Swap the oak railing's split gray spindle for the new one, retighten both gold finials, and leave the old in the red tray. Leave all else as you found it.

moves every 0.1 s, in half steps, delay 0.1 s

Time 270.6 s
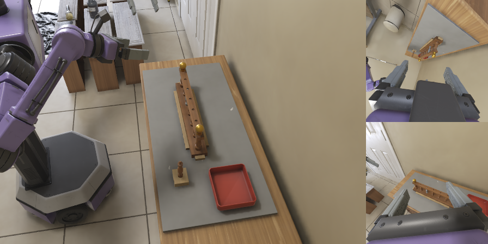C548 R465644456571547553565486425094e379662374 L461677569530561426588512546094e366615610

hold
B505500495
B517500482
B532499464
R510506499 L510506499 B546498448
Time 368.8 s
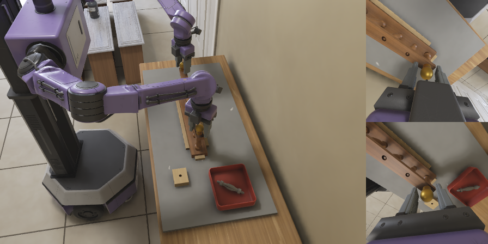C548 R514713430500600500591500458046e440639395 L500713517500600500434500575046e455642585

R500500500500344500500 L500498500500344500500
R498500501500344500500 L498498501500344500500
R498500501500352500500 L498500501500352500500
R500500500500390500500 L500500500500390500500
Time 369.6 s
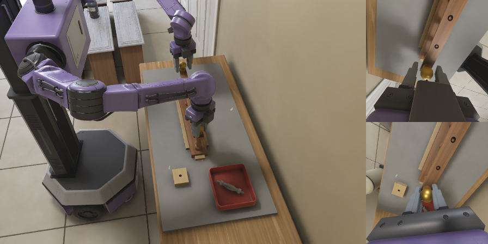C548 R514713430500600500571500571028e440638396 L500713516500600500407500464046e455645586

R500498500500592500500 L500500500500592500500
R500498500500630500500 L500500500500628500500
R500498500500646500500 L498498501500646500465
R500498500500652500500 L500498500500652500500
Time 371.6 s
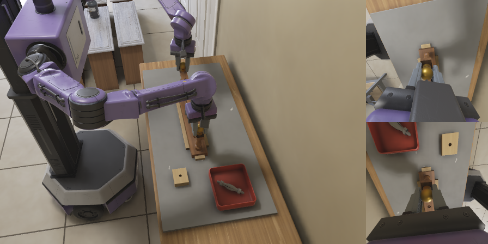C548 R514713430500600500401500487028e440644394 L500713516500600500596500471028e454638584

R498498501500648500500 L500498500499648498500
R498498501500610500500 L500498500499610498500
R500498500500566500500
hold
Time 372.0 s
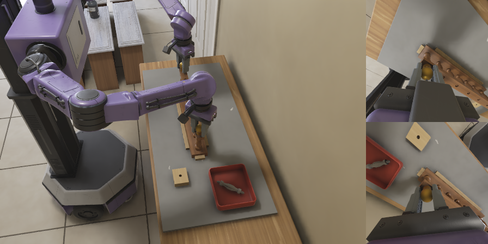C548 R514713430500600500415500552028e440645393 L500713516500600500557500417028e454637584

hold
hold
hold
R498498501500454500518 L500498500500454500518
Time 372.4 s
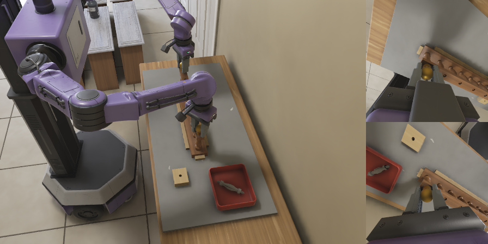C548 R514713430500600500422500562028e440645393 L500713516500600500547500411028e454637583

R498498501500406500500 L500498500500408500500
R498498501500366500500 L498498501499368498500
R500498500500352500500 L498500501499352498500
R500500500500346500500 L499500503500348500500
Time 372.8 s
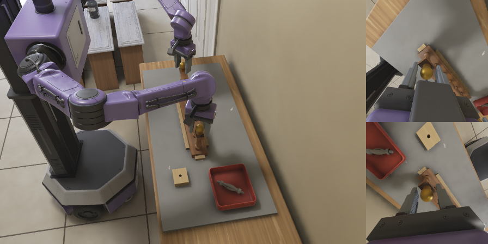C548 R514713430500600500402500521046e440644393 L500713516500600500581500441046e454637584

R501500502500344500500 L501500502500346500500
R500500500500344500500 L501500502500344500500
R500500500500344500500 L500500500500344500500
R500498500500344500500 L500500500500344500500
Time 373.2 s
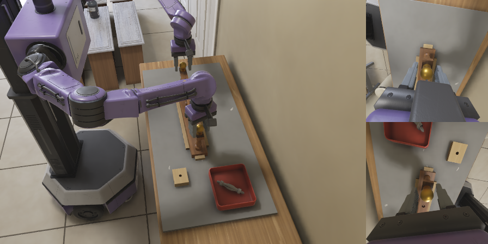C548 R514713430500600500419500442046e440643394 L500713517500600500598500520046e454638584

R500500500500344500500 L500498500500344500500
R500498500500344500500 L500500500500344500500
R500500500500344500500 L500500500500344500500
R500500500500344500500 L500500500499344498500
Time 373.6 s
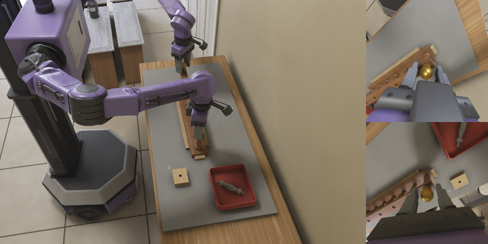C548 R514713430500600500489500401046e440641395 L500713517500600500551500586046e455639584

R500500500500344500500 L500500500499344498500
R498500501500346500500 L500500500500344500500
R498498501500346500500 L498500501500344500500
R500498500500344500500 L500500500500344500500
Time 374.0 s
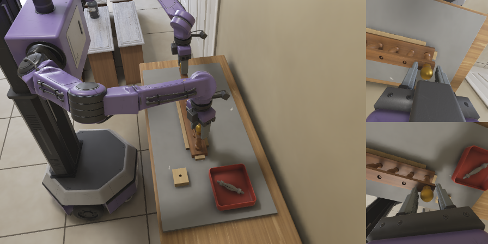C548 R514713430500600500566500425046e440640395 L501713517500600500470500595046e455640585

R500500500500344500500 L500500500500344500500
R500500500500344500500 L499500498500344500500
R500500500500344500500 L500498500500344500500
R501498502500344500500 L500498500500344500500
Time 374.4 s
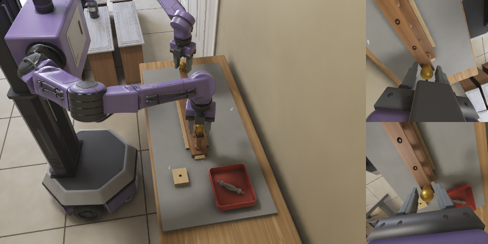C548 R514713430500600500600500499046e440639395 L501713517500600500409500542046e455642586

R500500500500352500500 L498498501500352500500
R500500500500390500500 L500500500500390500500
R500500500500436500460 L498500501500436500460
R500500500500472500460 L500500500500472500460
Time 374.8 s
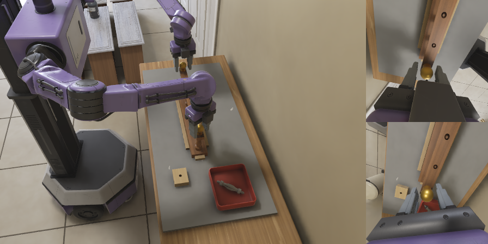C548 R514713430500600500575500566041e440638395 L500713517500600500404500471046e455644586

R498500501500498500472 L500500500500498500460
R500500500500544500500 L500500500500544500490
R500500500500590500500 L500500500500592500490
R500500500500628500500e501510497 L500500500500630500490
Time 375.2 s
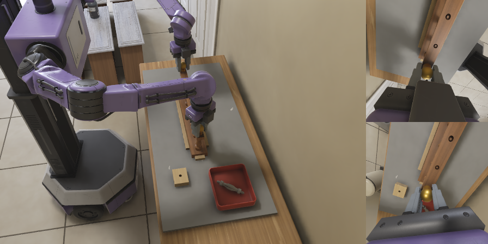C548 R514713430500600500578500563028e440638396 L500713517500600500403500474028e455644586

R498500501500646500500 L500500500500646500500
R498500501500654500500 L500500500500652500500
R498500501500656500500 L500500500500654500500
R500498500500656500500 L500500500500656500500
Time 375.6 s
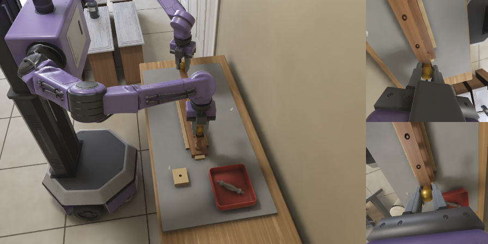C548 R514713430500600500600500492028e440639395 L500713517500600500412500548028e455642586

R500498500500656500500 L500500500500656500500
R500498500500656500500 L498500501500656500500
R500498500500656500500 L498500501500656500500
R500498500500656500500 L498500501500656500500
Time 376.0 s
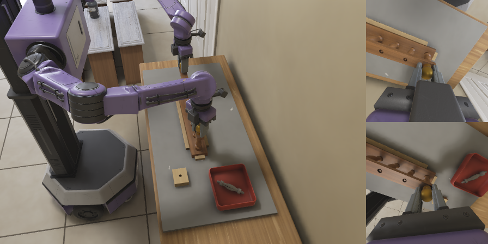C548 R514713430500600500561500421028e440640395 L500713516500600500477500597028e455641585

R500498500500656500500 L498500501500656500500
R500498500500656500500 L498500501502656499500
R500498500500656500500 L498500501502658499500
R500498500500656500500 L498500501502658499500
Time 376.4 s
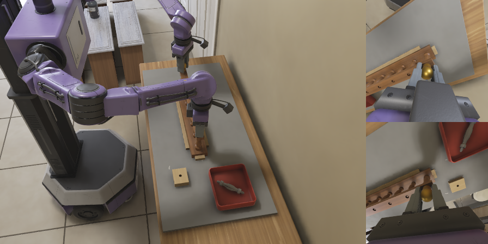C548 R514713430500600500482500402028e440641395 L500713516500600500557500582028e455639585

R500498500500656500500 L500500500502656499500
R500498500499656498500 L501500502502656499500
R500498500499658498500e498512494 L501500502500656500500
R500498500499658498500 L501500502500656500500
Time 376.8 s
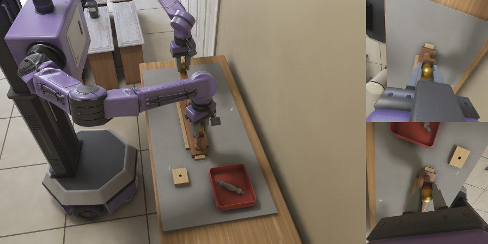C548 R514713430500600500421500439028e440642394 L500713516500600500597500523028e454638584

R500498500500656500500 L501500502499656498500
R500498500499656498500 L501498502499656498500
R500498500499648498500 L501498502499648498500
R500498500499610498500 L501498502499610498500
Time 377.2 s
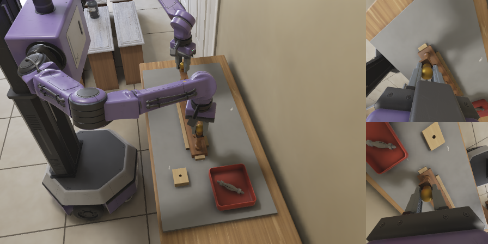C548 R514713430500600500404500528028e440644394 L500713516500600500576500435028e454637584

R500498500500564500500
L501498502499528498500
hold
hold
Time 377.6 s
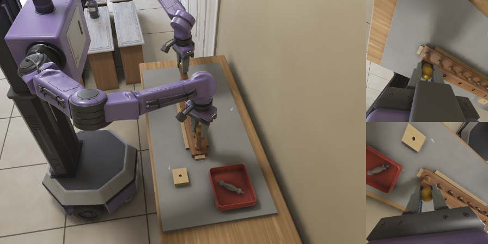C548 R514713430500600500421500562028e440644394 L500713516500600500547500411028e454637583

hold
R500498500499454498518 L500498500500452500518
R500498500499408498500 L500498500500406500500
R498498501500368500500 L500498500499366498500
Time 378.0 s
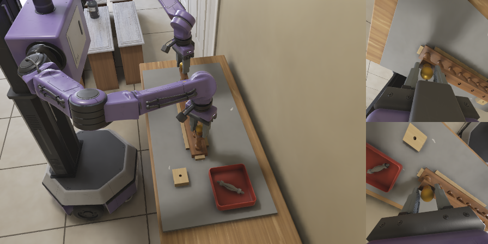C548 R514713430500600500416500554046e440644393 L500713517500600500554500416046e454637583

R498500501500352500500 L500500500499352498500
R498500501500346500500 L500500500499346498500
R500500500500344500500 L500500500500344500500
R501500502500344500500 L500500500498344501500
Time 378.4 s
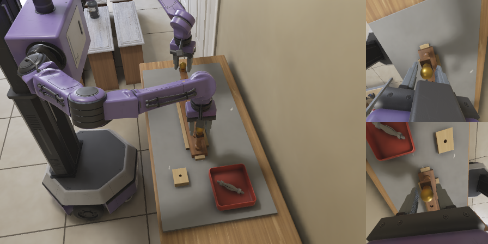C548 R514713430500600500402500480046e440643394 L500713517500600500598500478046e454637584

R501500502500344500500 L500500500498344501500
R500500500500344500500 L500500500500344500500
R500498500500344500500 L500500500500344500500
R500498500500344500500 L500500500500344500500
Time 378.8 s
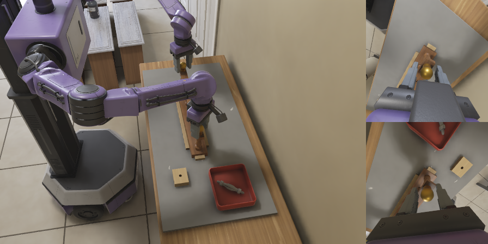C548 R514713430500600500450500414046e440642394 L500713517500600500581500558046e455638584

R500500500500344500500 L498500501500344500500
R500500500500344500500 L498500501500344500500
R500500500500344500500 L498500501500344500500
R498500501500344500500 L500500500500344500500
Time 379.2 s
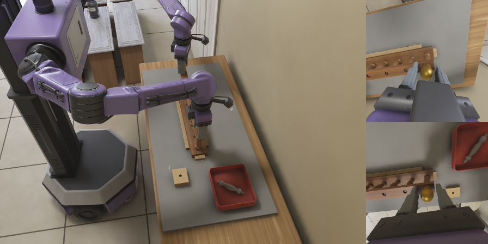C548 R514713430500600500520500402046e440640395 L500713517500600500522500598046e455640585

R500498500500344500500 L500500500500344500500
R500500500500344500500 L500500500500344500500
R500500500500344500500 L500500500500344500500
R500500500500344500500 L500500500500346500500
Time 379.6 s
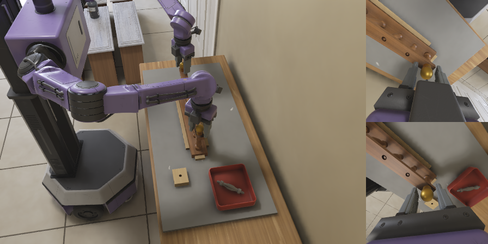C548 R514713430500600500586500449046e440639395 L500713517500600500442500581046e455641585

R500498500500346500500 L500500500500346500500
R498498501500346500500 L501500502500344500500
R498500501500352500500 L500498500500352500500
R498500501500390500500 L500500500500390500500
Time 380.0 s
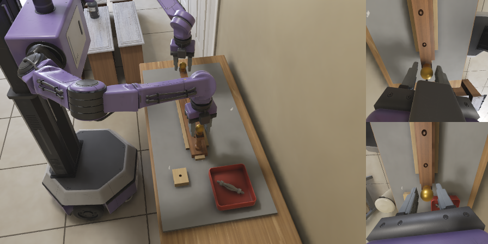C548 R514712430500600500592500539046e440638396 L500713517500600500400500502046e455643586

R500500500500434500460 L500500500500436500460
R500500500500472500460 L500500500500472500460
R500500500500498500471 L500498500500498500465
R500500500500544500500e501508497 L500498500500542500500
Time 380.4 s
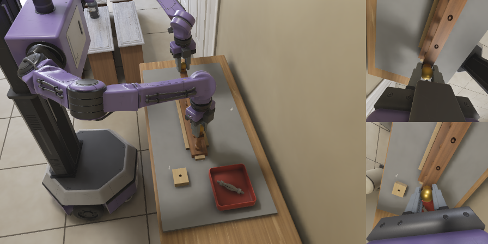C548 R514713430500600500571500570028e440638396 L500713517500600500406500465028e455644586

R500500500500592500500 L500498500500590500500
R500500500500630500500 L500498500500628500500
R500500500500646500500 L498498501500648500500
R500500500500652500500 L498498501500654500500
